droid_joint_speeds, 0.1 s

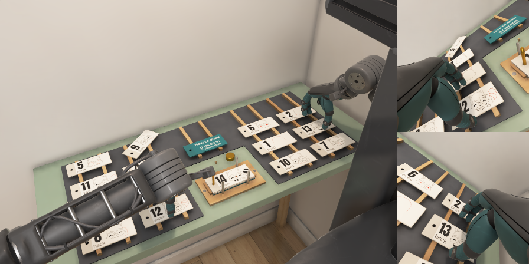R joints 28 40 -16 98 40 -75 12, 613 -335 872, 2 1 -100, 99 12 2, 61, tips 15 9 125, 24 85 126, 7 85 125, -10 40 66. L joints 63 52 -78 128 33 -87 82, 475 153 872, 2 1 -100, -99 -14 -2, 62, tips 15 -8 125, 24 -85 126, 7 -85 126, -10 -40 66. Torso joints 365. Base. Camera -22 193 1469, 75 -20 -63, -31 -95 -6

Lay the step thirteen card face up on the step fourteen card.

[-0.09, -0.28, 0.28, 0.00, -0.20, -0.17, -0.21, 0.37, 0.000, 0.000, 0.000, 0.000, 0.000, 0.000, 0.000, 0.000, 0.000, 0.000, 0.000, 0.000, 0.00, 0.01, 0.00, 0.00, 0.01, 0.00, -0.01, 0.35, 0.000, 0.000, 0.000, 0.000, 0.000, 0.000, 0.000, 0.000, 0.000, 0.000, 0.000, 0.000, -0.002, 0.000, 0.000, 0.00]
